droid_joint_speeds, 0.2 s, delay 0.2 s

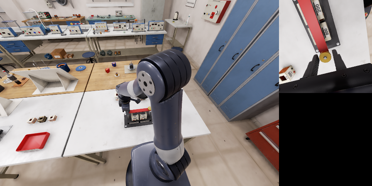R joints -29 27 103 0 50 121, 390 180 155, 0 -1 -100, -100 5 0, 37. Torso joints 576. Base. Head -8 48. Camera 19 143 750, 66 -9 -74, -14 -99 0

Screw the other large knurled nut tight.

[-0.02, 0.01, 0.00, -0.03, 0.00, -2.18, 0.66, 0.000, 0.000, 0.000, 0.00, 0.00, 0.00]
